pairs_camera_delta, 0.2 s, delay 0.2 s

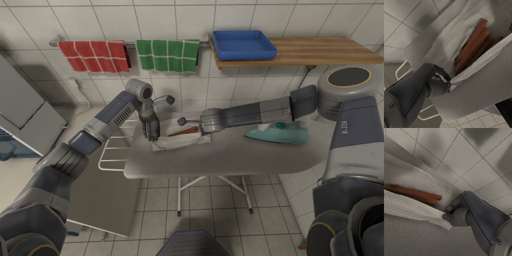R 53 23 704, 0 64 77, 3 -77 64, 0, tips 17 44 124, 21 54 127, 4 48 126, -13 47 122, -28 48 110. L -160 49 675, 4 98 21, 5 21 -98, 0, tips 16 -56 120, 21 -68 125, 5 -40 122, -13 -53 122, -28 -55 109. Base. Camera 1493, 0 -64 -77

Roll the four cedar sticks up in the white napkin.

R: position x=-2 y=-10 z=+10 rotation rx=-3.5 ry=-2.4 rz=-3.0 thumb thumb_x=+1 thumb_y=+28 thumb_z=-14 index index_x=-2 index_y=-20 index_z=-9 middle middle_x=+1 middle_y=-8 middle_z=-5 ring ring_x=+0 ring_y=+0 ring_z=+0 little little_x=+0 little_y=+0 little_z=+0 | L: position x=+0 y=-4 z=+9 rotation rx=-0.1 ry=+0.9 rz=+1.0 thumb thumb_x=+2 thumb_y=-15 thumb_z=-9 index index_x=-1 index_y=+12 index_z=-3 middle middle_x=+0 middle_y=+1 middle_z=-1 ring ring_x=+0 ring_y=+0 ring_z=+0 little little_x=+0 little_y=+0 little_z=+0 | base forward=+0 left=+0 turn_left=+0.0
